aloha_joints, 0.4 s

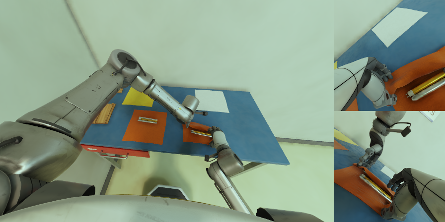R joints -17 23 -30 125 -28 -49 45, 470 -226 163, 42 0 -91, 91 1 42, 57, tips 13 15 134, 25 89 135, 6 89 135, -11 89 131. L joints 90 17 -114 96 60 -53 109, 563 -89 158, -31 3 -95, -95 9 31, 43, tips 14 -21 134, 25 -79 136, 6 -81 135, -12 -82 132. Torso joints 850. Base. Head 6 50. Camera 130 7 796, 64 7 -77, 11 -99 0
[1.564, 0.291, -1.996, 1.677, 1.042, -0.917, 1.905, 0.41, 0.014, -0.021, 0.134, 0.025, -0.079, 0.136, 0.006, -0.081, 0.135, -0.012, -0.082, 0.132, -0.288, 0.402, -0.530, 2.188, -0.493, -0.852, 0.790, 0.55, 0.013, 0.015, 0.134, 0.025, 0.089, 0.135, 0.006, 0.089, 0.135, -0.011, 0.089, 0.131, 0.850, 0.000, 0.000, 0.000, 0.106, 0.874]

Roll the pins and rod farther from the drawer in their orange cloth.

[1.564, 0.282, -1.995, 1.630, 1.075, -0.900, 1.860, 0.45, 0.014, -0.021, 0.134, 0.025, -0.085, 0.136, 0.006, -0.082, 0.135, -0.011, -0.081, 0.132, -0.324, 0.401, -0.529, 2.195, -0.514, -0.827, 0.795, 0.66, 0.011, 0.003, 0.134, 0.025, 0.089, 0.135, 0.006, 0.089, 0.135, -0.011, 0.089, 0.131, 0.849, 0.000, 0.000, 0.000, 0.107, 0.874]
